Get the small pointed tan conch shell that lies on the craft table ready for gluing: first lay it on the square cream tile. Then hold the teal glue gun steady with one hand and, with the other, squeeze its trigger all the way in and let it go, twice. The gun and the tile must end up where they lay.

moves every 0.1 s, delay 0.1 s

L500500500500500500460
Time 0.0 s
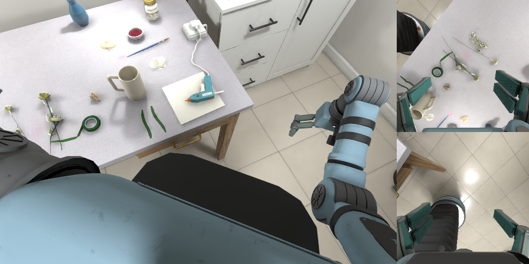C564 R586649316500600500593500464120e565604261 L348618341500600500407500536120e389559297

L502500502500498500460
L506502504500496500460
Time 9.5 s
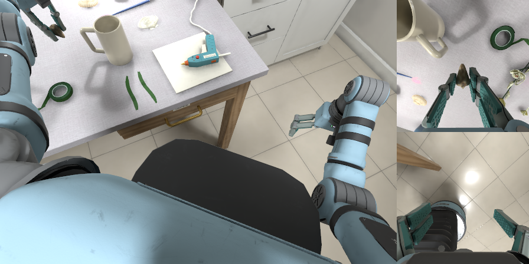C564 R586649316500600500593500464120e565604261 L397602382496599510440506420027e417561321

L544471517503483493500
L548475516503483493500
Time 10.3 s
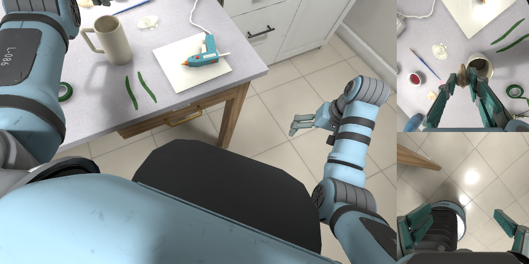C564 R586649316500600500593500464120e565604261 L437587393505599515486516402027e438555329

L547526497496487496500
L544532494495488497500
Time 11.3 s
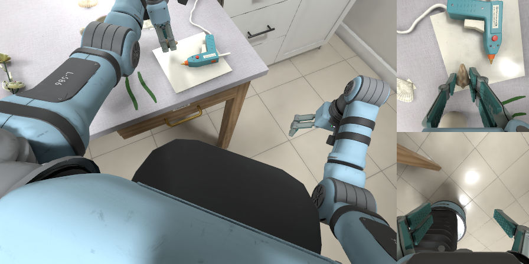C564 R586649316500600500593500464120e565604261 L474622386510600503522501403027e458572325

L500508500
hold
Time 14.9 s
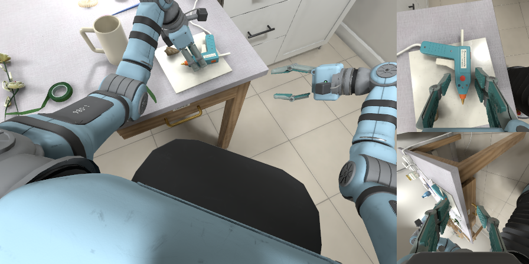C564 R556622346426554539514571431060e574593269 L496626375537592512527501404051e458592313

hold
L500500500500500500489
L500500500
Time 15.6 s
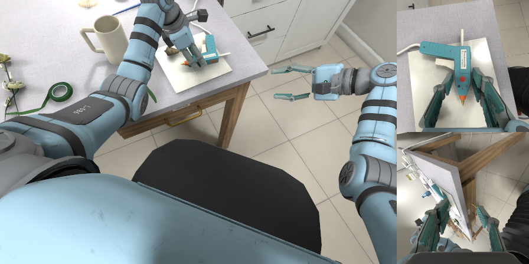C564 R556622346426554539514571431060e575593269 L496626375537592512527501404040e459593313

hold
hold
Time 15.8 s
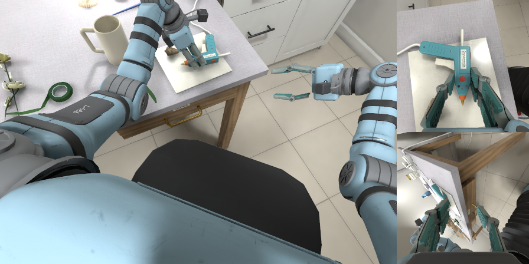C564 R556622346426554539514571431060e575593269 L496626375537592512527501404032e459592313

hold
hold
R496497503501501502500 L500492500
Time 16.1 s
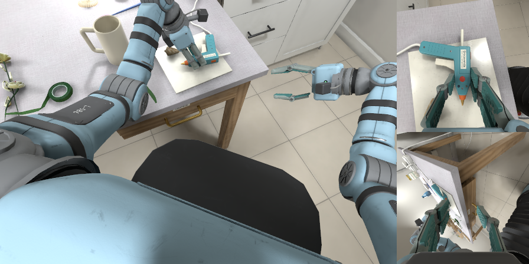C564 R556622346426554539514571431060e575593269 L496626375537592512527501404032e459592313

R491495508502503505500 L500484500500500499500
R486491513503506509500 L502475499497499496500
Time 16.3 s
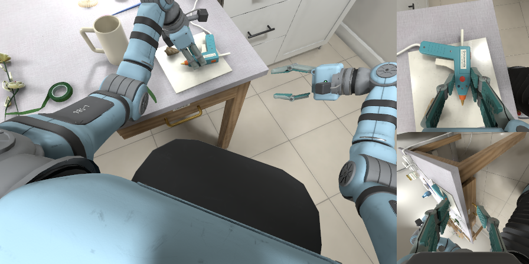C564 R556622347425553540514571431060e574594269 L496625375537592512528501404032e459592314

R483487516503508512500 L505470499493498493500
R482484518503509514500 L508472499489498489500
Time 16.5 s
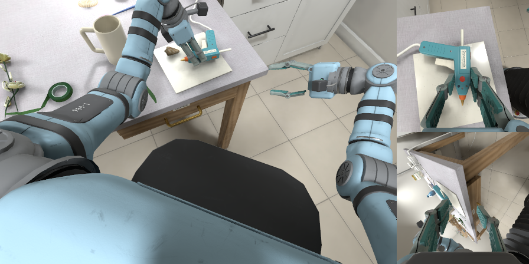C564 R553620349424548543507573432060e573594269 L496620374538592511528500404032e458591315

R482482519503511516500 L511477498487497487500
R483482519503511517500 L512480498487496486500
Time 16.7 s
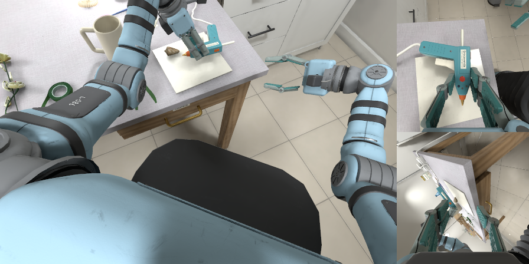C564 R549617353422540549496574433060e571595269 L498614374544589504529490405032e458586318

R483480519502511518500 L512481498486496485500
R484481518502511517500 L512481498486496485500
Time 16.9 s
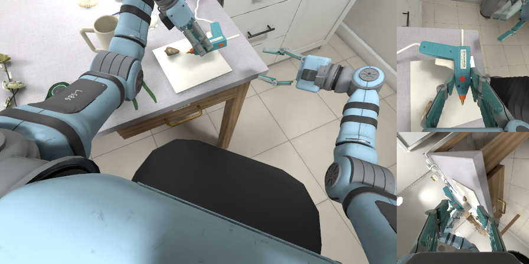C564 R546613357422529556482574435060e569596269 L501610374553585497530478407032e457582321

R483480518502511517500 L513479498487496485500
R482479518503511518500 L512477498487496486500
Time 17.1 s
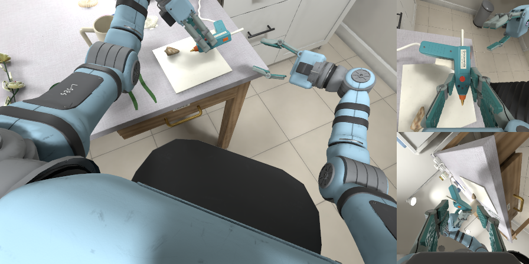C564 R542610361424520561468571438060e566597269 L503607373562578490530465411032e456579323

R482479519503511518500 L512476498486496486500
R483479518502511518500 L512475498486496486500
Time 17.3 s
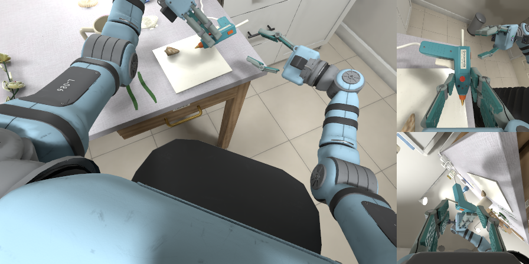C564 R539605365427509567455567441060e562598269 L506602373569571485528454416032e456576324

R484479516501511517500 L511474499487496486500
R486481514501510516500 L509473499487496486500
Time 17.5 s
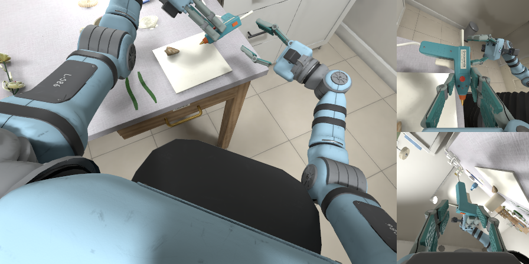C564 R535601369431500572443562446060e558598269 L509597373576562480526443422032e456572325

R490484511501509515500 L506474499489497488500
R494489507500507512500 L504479500492498491500
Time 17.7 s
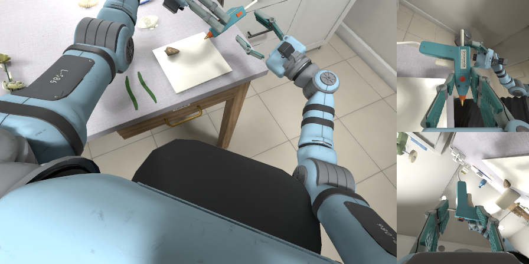C564 R532597372437492577433555451060e554599269 L511592373582552477522434428032e455570326

R497493504500505508500 L503485500494499493500
R499497502500502504500 L502492499
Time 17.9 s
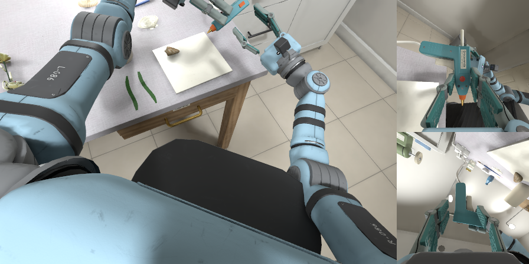C564 R531595374442486580425548454060e551600269 L511587373586545476519428433032e455567327

hold
hold
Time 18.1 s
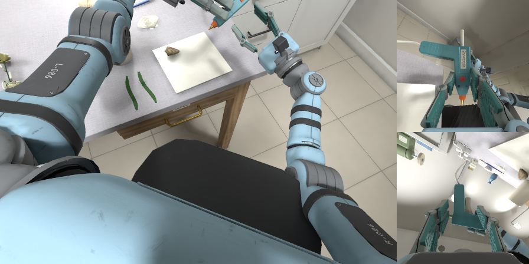C564 R530594374444485581423546455060e550600269 L512586373588542476517426435032e455566328

L500499498
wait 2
R500499499
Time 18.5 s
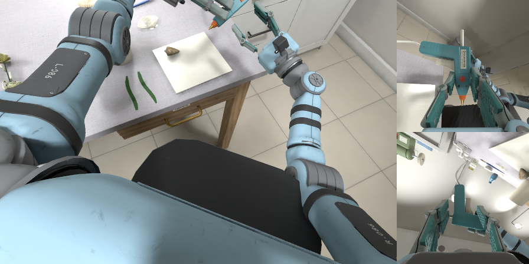C564 R531594374444484581423546455060e550600269 L512585373588542476517426435032e455566328

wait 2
R497498503
R494498507
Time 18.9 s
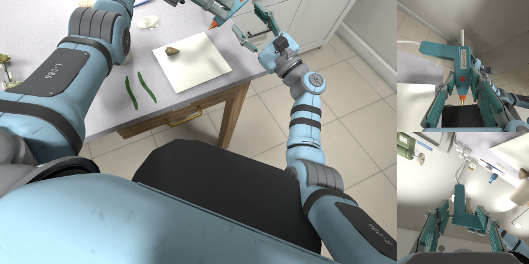C564 R530594375444484581423546455060e550600269 L512585373587542476517426435032e455566328

R491497513
R489497516501500501500
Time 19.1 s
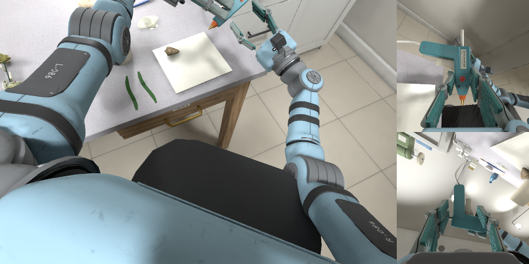C564 R529594377444484581423546455060e550598270 L512585373587542476517426435032e455566328

R488497518
R489497517
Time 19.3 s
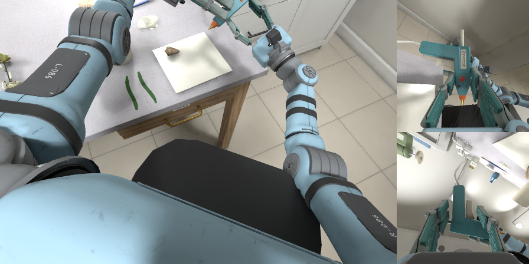C564 R526593380444483581423545456060e550594274 L512585373587542476517426435032e455566328

R492497512
R495498507500500499485
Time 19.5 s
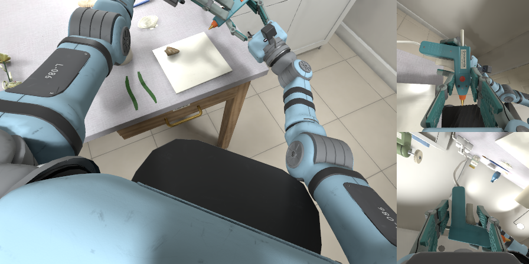C564 R524592384444482581422545456060e550589278 L512586373587542476517426435032e455566327

hold
R501498502500500500478
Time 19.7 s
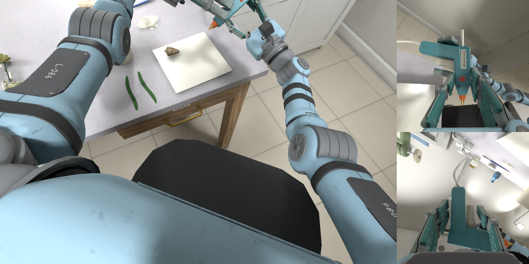C564 R523592385444482581423546456058e550586280 L512586373588542476517426435032e455566328

R503498502
R502498501
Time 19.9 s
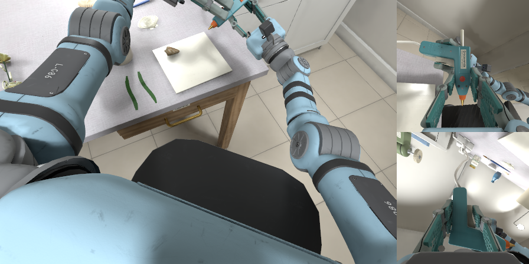C564 R524592385444482581423546456040e551585281 L511585373587542476517426435032e455566328

hold
R501498500
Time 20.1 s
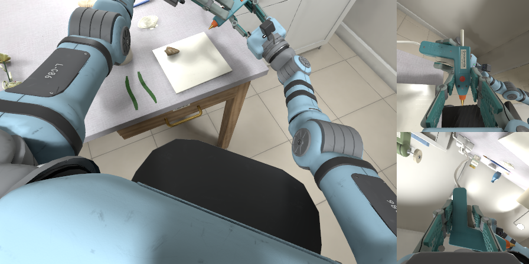C564 R524592385443482581423546456040e551584282 L512585373588542476517426435032e455566328

hold
R501498500500500500490
R501499500500500500490
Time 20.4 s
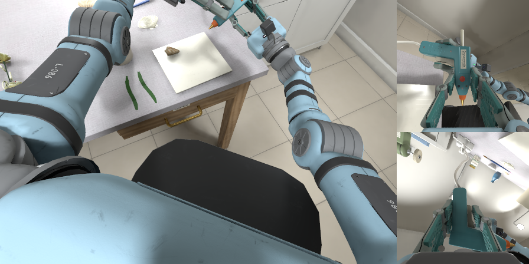C564 R524592386443482581423546456040e551584282 L512585373588542476517426435032e455566328

R501499500500500500490
R500499499500500500490
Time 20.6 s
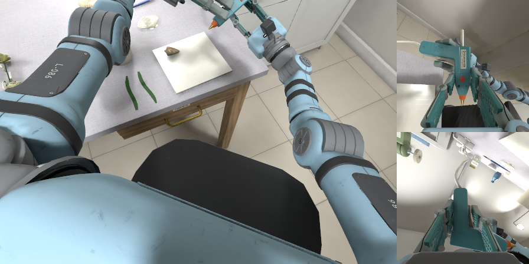C564 R524592386443483581423546456036e552583282 L512585373588542476517426435032e455566328

hold
L500500498499500500500
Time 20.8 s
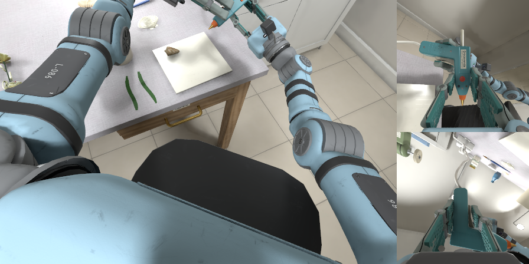C564 R524592386443483581423546456036e552583282 L512585373588541476517426435032e455566328

R499499499500500500511
R498500498
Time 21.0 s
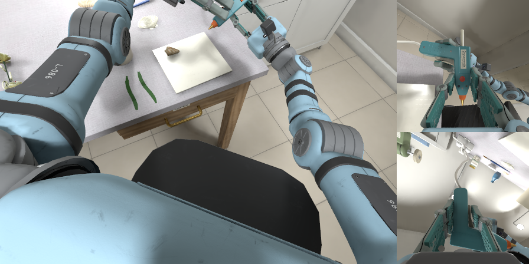C564 R524592386443483581423546455036e552584282 L512585373588541476517426435032e454567328

R497500498500500500522
L500499497
